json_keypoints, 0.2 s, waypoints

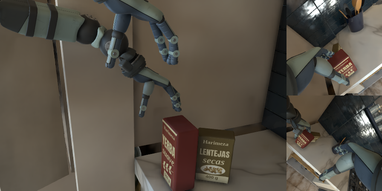R 552 -38 272, 0 0 -100, 100 0 0, 81, tips 13 -10 103, 18 89 104, 3 90 105, -11 90 102. L 662 127 88, 1 -28 -96, -100 2 -1, 81, tips 13 10 103, 18 -89 104, 3 -89 105, -11 -90 102. Camera 407 -459 392, 31 87 -38, 94 -34 0
{"right": {"points": [552.4, -38.2, 392.5, 502.0, -38.3, 272.5, 602.6, -38.3, 272.5], "thumb": [12.5, -10.3, 103.3], "index": [17.8, 89.0, 104.3], "middle": [3.3, 89.6, 105.3], "ring": [-10.6, 89.9, 102.2]}, "left": {"points": [661.7, 159.9, 203.1, 612.0, 127.7, 87.2, 712.6, 126.0, 88.2], "thumb": [12.6, 10.3, 103.3], "index": [17.7, -89.0, 104.3], "middle": [3.3, -89.5, 105.3], "ring": [-10.5, -90.1, 102.1]}}

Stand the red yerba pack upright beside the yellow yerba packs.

{"right": {"points": [552.6, -38.1, 392.2, 502.2, -38.2, 272.3, 602.8, -38.2, 272.2]}, "left": {"points": [710.0, 161.5, 195.7, 654.6, 130.0, 82.3, 755.0, 124.7, 79.4]}}
